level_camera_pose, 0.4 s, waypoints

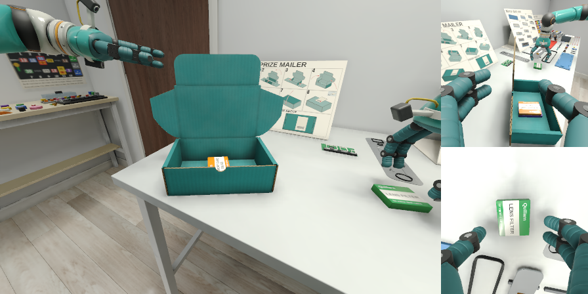R 368 186 250, -1 100 0, 16 0 99, 76, tips 0 -47 146, 12 46 146, -12 46 147. L -150 -12 399, 98 21 5, 6 -1 -100, 62, tips 0 40 146, 12 -39 146, -12 -39 146. Base. Head -3 27. Camera 251, 0 45 89, 100 0 0
R592547313499600500516500599076t500500500i500500500m500500500 L463497350598521505506499400062t500500500i500500500m500500500 B500500500 E500500

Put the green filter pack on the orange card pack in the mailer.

R592560313499600500516500599076
